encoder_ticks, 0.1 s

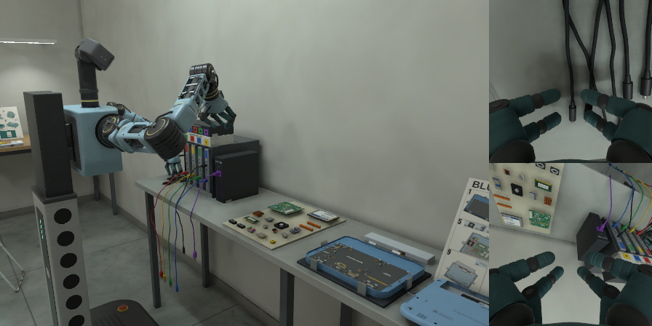R joints 139 90 -100 122 103 -91 -74, 419 -332 1121, 49 18 -85, -34 94 1, 36, tips 19 -26 111, 19 26 111, -19 18 131, -19 -19 131. L joints 93 46 -119 78 99 -64 111, 535 303 770, 0 -1 -100, -15 -99 1, 22, tips 19 19 109, 19 -19 109, -19 -20 110, -19 27 115. Torso joints 633. Base. Camera -377 -1464 1324, 60 76 -24, 78 -62 -1
3625,3069,908,3435,3222,1012,1208,36,19,-26,111,19,26,111,-19,18,131,-19,-19,131,3109,2570,691,2933,3174,1319,3305,22,19,19,109,19,-19,109,-19,-20,110,-19,27,115,633,0,0,2048

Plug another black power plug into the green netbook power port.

3625,3070,909,3436,3223,1011,1208,36,19,-26,111,19,27,111,-19,18,131,-19,-19,131,3125,2578,694,2950,3168,1306,3316,23,19,20,109,19,-20,109,-19,-20,110,-19,29,116,634,0,0,2048
